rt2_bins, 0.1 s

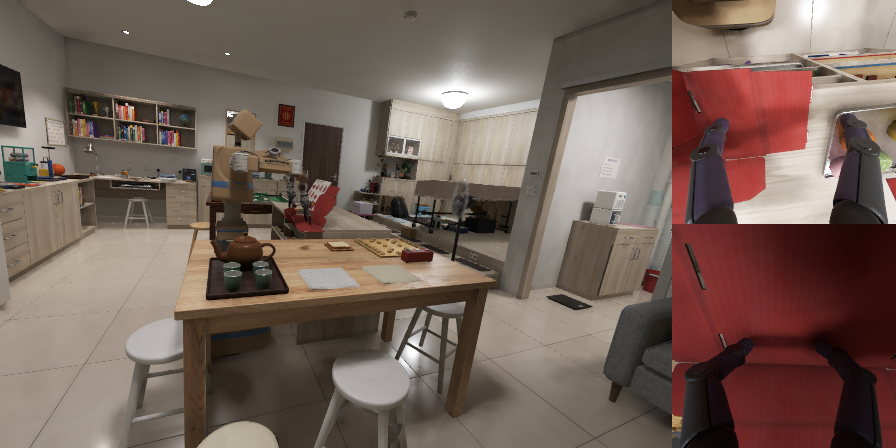R 480 -70 19, 23 1 -97, 1 100 1, 72, tips 0 -44 146, 0 45 147. L 431 203 48, 13 10 -99, 2 99 10, 126, tips 0 75 146, 0 -74 147. Base. Camera -91 -1855 386, 39 90 -19, 92 -38 9

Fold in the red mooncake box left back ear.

0 128 128 128 128 128 128 75 128 128 128 128 128 128 142 139 128 131 128 128 0 128 128 128 128 128 128 128 128 128
